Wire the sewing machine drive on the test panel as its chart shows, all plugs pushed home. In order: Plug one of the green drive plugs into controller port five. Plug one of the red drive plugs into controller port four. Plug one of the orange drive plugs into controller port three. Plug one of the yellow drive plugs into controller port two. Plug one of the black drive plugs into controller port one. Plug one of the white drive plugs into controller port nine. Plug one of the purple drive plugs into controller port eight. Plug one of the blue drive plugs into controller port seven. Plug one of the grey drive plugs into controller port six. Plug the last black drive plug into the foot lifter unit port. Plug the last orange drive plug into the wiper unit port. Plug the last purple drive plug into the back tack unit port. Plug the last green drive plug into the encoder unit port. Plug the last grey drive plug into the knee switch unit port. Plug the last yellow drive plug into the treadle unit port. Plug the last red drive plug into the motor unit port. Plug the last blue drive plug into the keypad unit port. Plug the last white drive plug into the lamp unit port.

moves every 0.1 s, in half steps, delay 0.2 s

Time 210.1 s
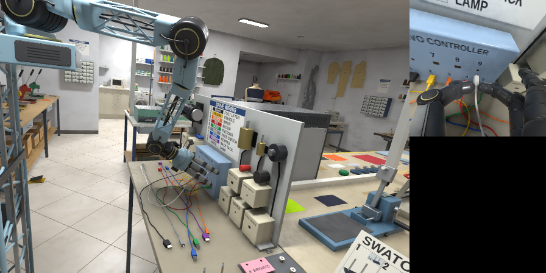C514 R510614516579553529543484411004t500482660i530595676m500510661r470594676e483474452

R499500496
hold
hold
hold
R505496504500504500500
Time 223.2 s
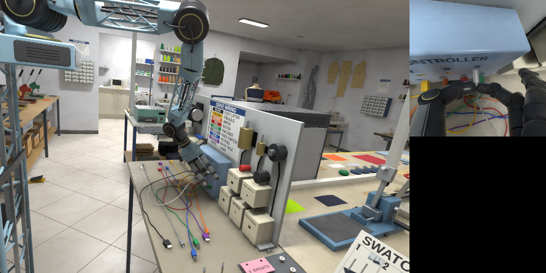C514 R513617518560580504524486404000t500484659i530595676m500507658r470597675e484461461

hold
R510496500
hold
hold
Rt500518488i500503499m500477485r500502499
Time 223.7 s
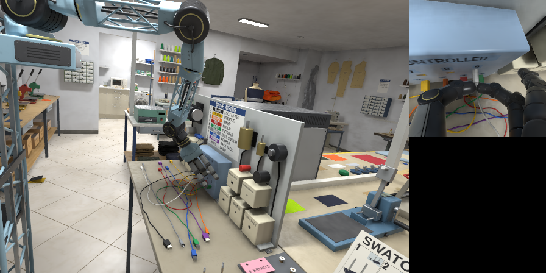C514 R513617517561580504524486404000t500484659i530594676m500507658r470595676e484460461

Rt500506495i500513493m500493494r500514493
Rt500493498i500525485m500511500r500523486
Rt500488500m500518502r500522486
Rt500486501i500515490m500521503r500516489
Rt500488501i500510493m500514502r500510492
R498500501t500495500m500505501
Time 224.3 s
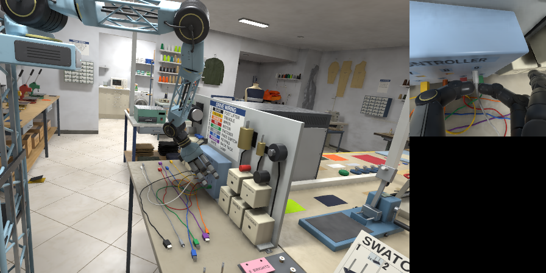C514 R514616517561579503523486404011t500480658i530615665m500514658r470614665e484460461

Rt500500499
R498500501i500502498m500498500r500503497
hold
hold
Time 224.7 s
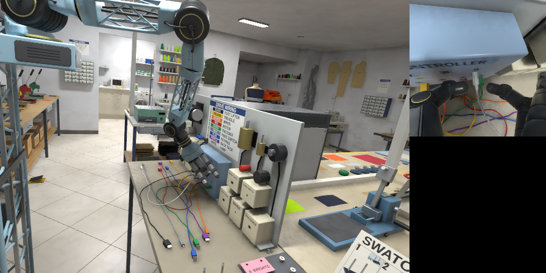C514 R514616518561579503523486404033t500471658i530624658m500527660r470622659e484460461

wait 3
R496490498
R489476498
R473466499500496500500
R449464504500492500500
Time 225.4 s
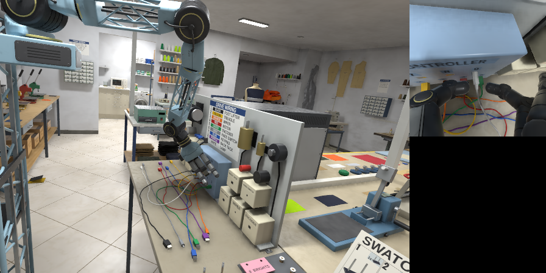C514 R513615517561579503523486404031t500472658i530625657m500526660r470622659e484460461

R425466508500484500500
R403468514500478497500
R393472521500472497500
R390478535500466497500e500500517
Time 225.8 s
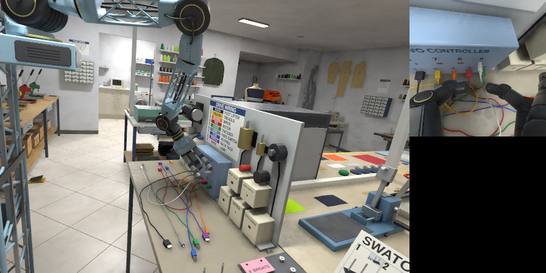C514 R502608519561579508530486406031t500472658i530625657m500526660r470622659e483454460

R403488553500462497500e501508529
R419500566500458497500e499518540
R436510576502458496500
R449516584502458496500
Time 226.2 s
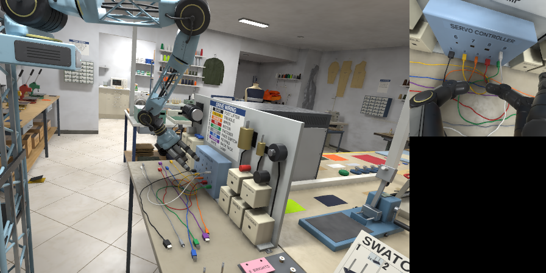C514 R481604527559578522551485415031t500472658i530625657m500526660r470622659e483453464

R456518587503458498500
R458520587502458499500
R457520586502458499500
R458518587503458498500
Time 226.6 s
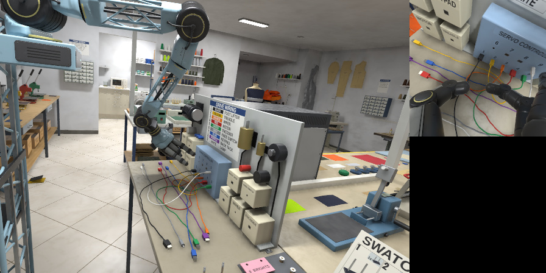C514 R471608544552576539573484434031t500472658i530625657m500526660r470622659e483457475

R458518587503458498500
R458518587504458499500
R458518587504458499500
R460520586504458499500
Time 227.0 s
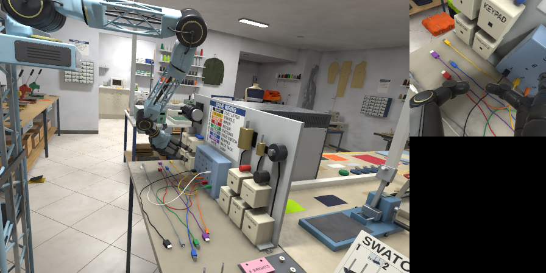C514 R462611562540575554589483458031t500472658i530625657m500526660r470622659e481460486

R461522588503458500500
R461526588503458500500
R464536588504458499500
R466550587504458499500
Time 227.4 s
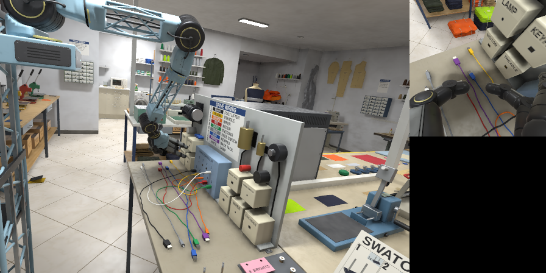C514 R453616580523573564597483484030t500472658i530625657m500526660r470622659e478464495

R472558583503462500500
R478560574503468500500
R486552556503474500500
R491540536503482500500
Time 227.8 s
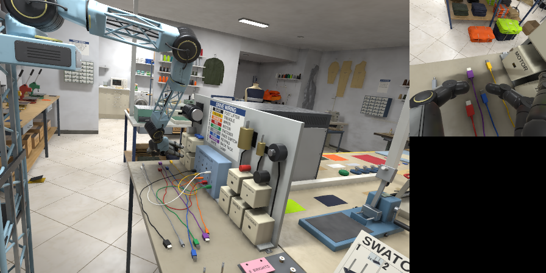C514 R446626597505572569598483511030t500472658i530625657m500526660r470622659e476474502

R497522519501490502500
R499508508
hold
R498500501
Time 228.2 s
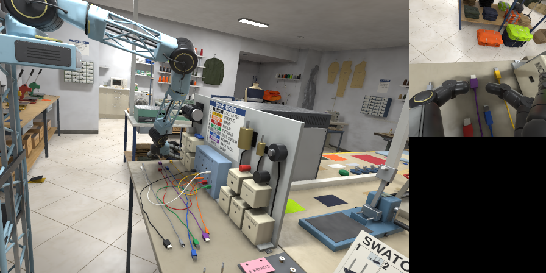C514 R444633604496571570596483522030t500472658i530625657m500526660r470622659e474485502

R502500499
R502502499
R501512502
R500528507
R500538507
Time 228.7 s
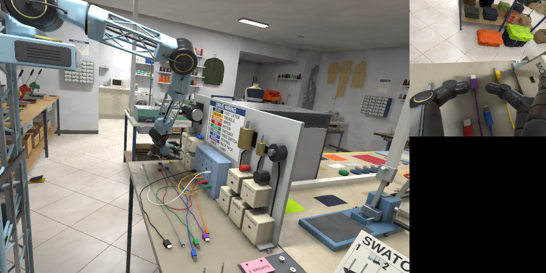C514 R444633604496571570596483522030t500472658i530625657m500526660r470622659e474485502

R502542506
R501536502
R500528500
R500514500
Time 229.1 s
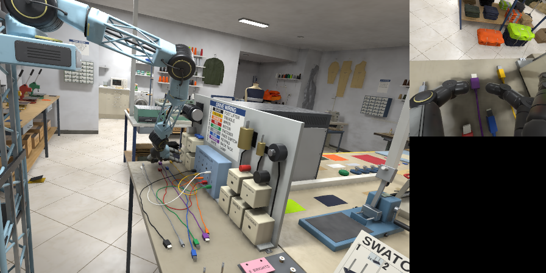C514 R444640606496571570596483522030t500472658i530625657m500526660r470622659e473492502

hold
hold
Rm500498500r500503497
Rt500504500m500495500
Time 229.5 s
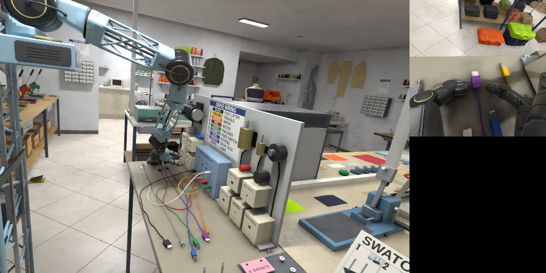C514 R444644606496571570596483522030t500472657i530625657m500525660r470622659e472496501

hold
Rt500504500m500495500r500503497
R500500500t500504500m500495500
Rm500495500
Rt500503500m500495500
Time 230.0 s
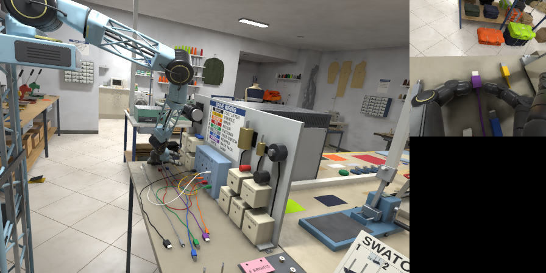C514 R444644606496571570596483522022t500476658i530625657m500520660r470621660e472496501

Rt500504500m500495500
Rt500502499i500499501m500495498r500503497
Rt500509495i500495505m500485491r500500499
Rt500515490i500493506m500475483r500497503
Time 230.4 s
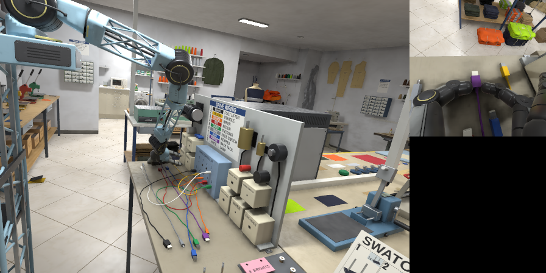C514 R444644606496571570596483522016t500478658i530625657m500517661r470621660e472496501

Rt500517489i500493506m500473482r500494505
Rt500519488i500492506m500472483r500494505
Ri500492506r500493505
R498502501i500492506r500494504
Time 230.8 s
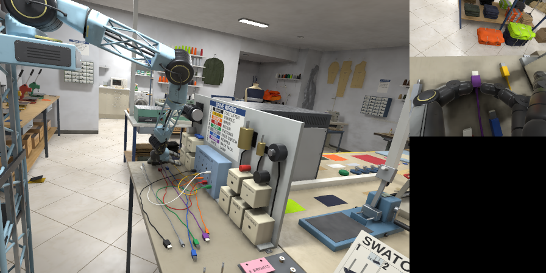C514 R444644606496571570596483522014t500478659i530618663m500515659r470616665e472496502

Ri500492505r500496503
Ri500492505r500495503
Rt500520487i500492505
Ri500492504r500497502
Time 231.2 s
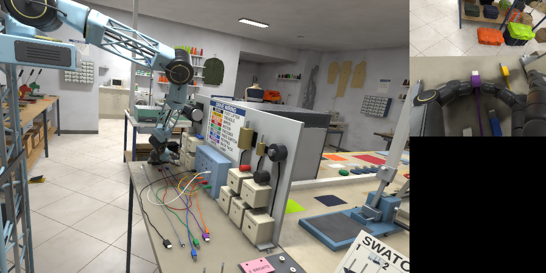C514 R444643606497571570596483522013t500478659i530608669m500515659r470610669e472496502

Ri500494503r500495503
R498500501
R498494501i500496502r500496502
R498486501i500496502r500496503
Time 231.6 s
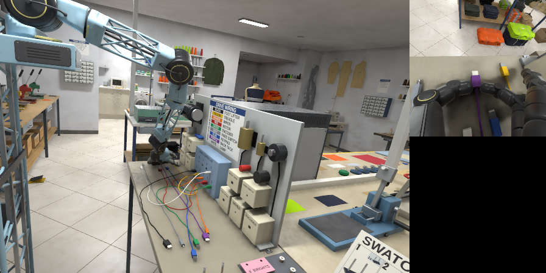C514 R444643606497571570596482522013t500478659i530600674m500515660r470609670e472496502

R497476500i500496502r500495503
R499466498
R502462499r500502498
R501462502
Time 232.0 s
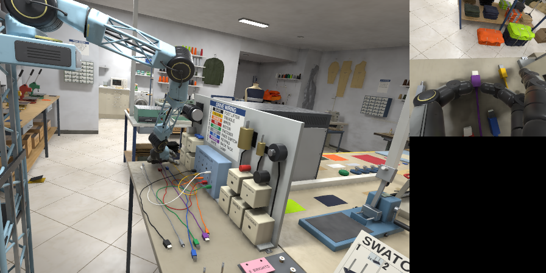C514 R444640606497571570596483522013t500478659i530596676m500514660r470604673e472493502

R501470502
R500478500
hold
hold
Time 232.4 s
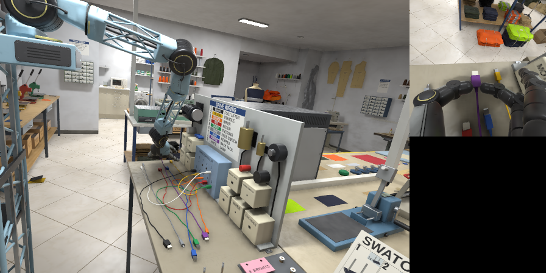C514 R444633606497571570596483522013t500478659i530596676m500514660r470601675e474486503

hold
hold
R500490497500506500500
R503480493500512500500t500520486i500499500m500474483
R506468488500522500500
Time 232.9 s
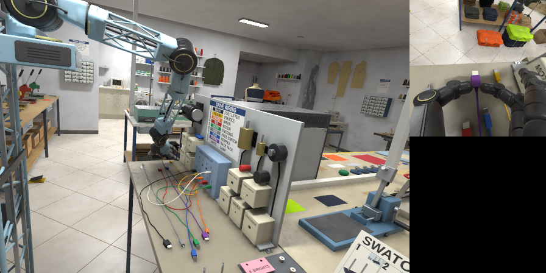C514 R444633606497571570596483522013t500478659i530595676m500514660r470601674e474485503

R510460483500530500500
R513450481500536500500
R512446479500538500500
R512444479498540501500e491444528
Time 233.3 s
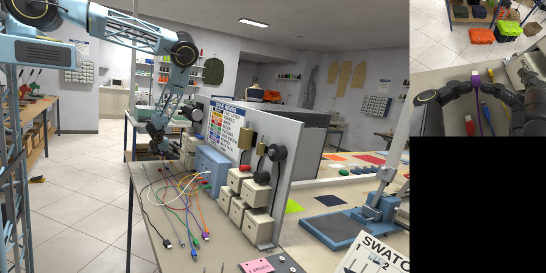C514 R446626603508571570598483506013t500478659i530594676m500515660r470601674e474478506

R514442478497540500500
R514442478499542498500
R513446476499542498500
R517450471500542500500
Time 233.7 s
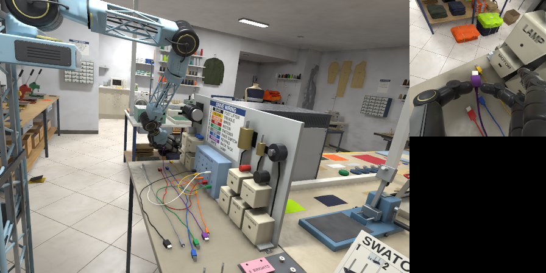C514 R449614599526571565596484479013t500478659i530594676m500515660r470601674e472467510

R521456464500540500500
R529466451500542500500
R532476441500542500500
R537488428500542500500
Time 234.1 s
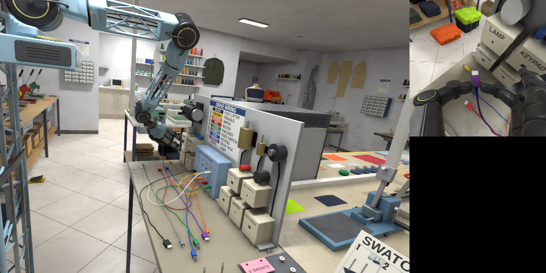C514 R453605592543571556587485453013t500478659i530594676m500515660r470601674e472460511

R546494419499540498500
R550500411499540498500
R553502407500542500500
R550504407500542500500t500520485m500474484
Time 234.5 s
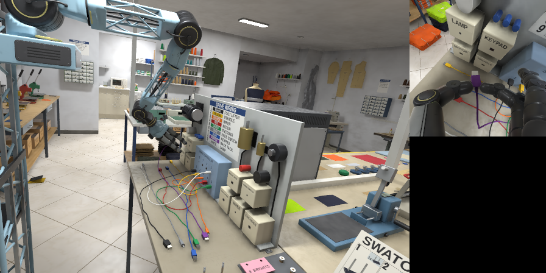C514 R461602577556572541570485431013t500478659i530594676m500515660r470601674e474459505

R551504406500542500500
R553504407500542500500
R554504406500542500500t500521486m500472483
R555504408499540498500
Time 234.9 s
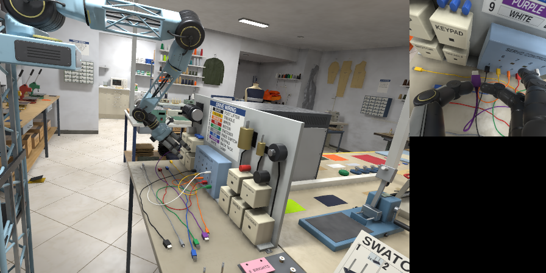C514 R472603558565572524548485413013t500479658i530594676m500515660r470601674e478461495

R556508410499538498500m500470481
R558514418500528500500t500518489m500468478e512508440
R559520430498518501500t500514492m500466474e510508442
R559526444498506501500t500509500m500466472e507508451
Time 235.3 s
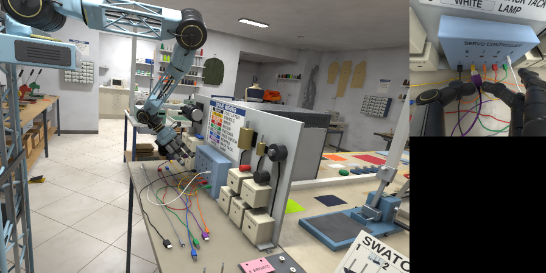C514 R484604539569572506523486404008t500486653i530594676m500518665r470601674e481462484

R559532459499496498500t500504506m500470473
R555534471500488500500t500503509m500471474
R553534478500486500500
R544522489500490500500t500503508m500471474
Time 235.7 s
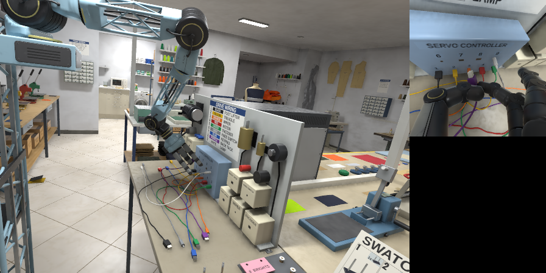C514 R496610529570572504521485403000t500500642i530594676m500508664r470601674e483464473

R532510500500494500500t500498510i500503499m500481483r500508495
R518502505t500497510i500505498m500482485r500509494
Rt500495510i500507497m500485486r500510493
Ri500507496r500509494
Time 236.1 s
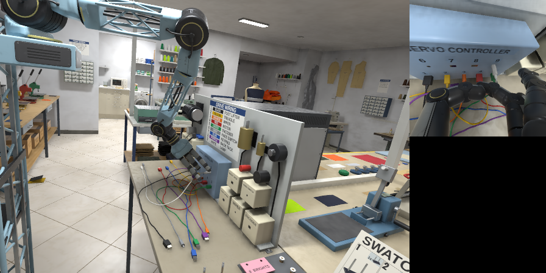C514 R504614527569572508527485405000t500501644i530596676m500506663r470603673e483464470

Ri500506496
Ri500502499m500485486r500506496
Rt500494510i500491504m500488488r500496502
R500500500t500492511i500491504m500490490r500490506
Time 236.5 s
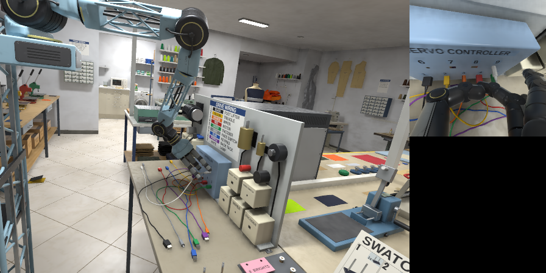C514 R504614527569572508527485405000t500501645i530603672m500506664r470611668e483464470

Rt500492509i500495502m500493491r500493505
Rt500484513i500511494m500502494r500505497
Rt500477512i500523487m500514496r500517488
Rt500478511i500522487m500518496r500514489
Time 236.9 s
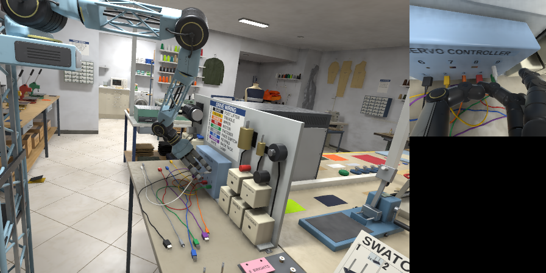C514 R504614527569572508527485405000t500501645i530596675m500507664r470605672e483464470

Rt500480508i500516489
Rt500486504i500510492r500505496
Rr500505496
hold
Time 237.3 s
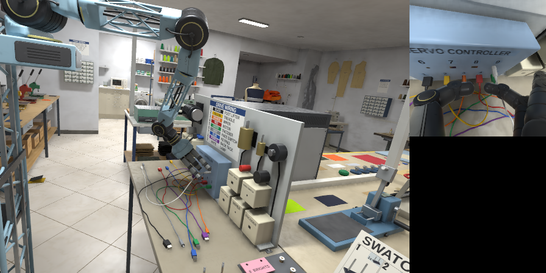C514 R504614527569572508527485405021t500480655i530620661m500524660r470616665e483464470

Rr500505496
Rr500505496
hold
hold
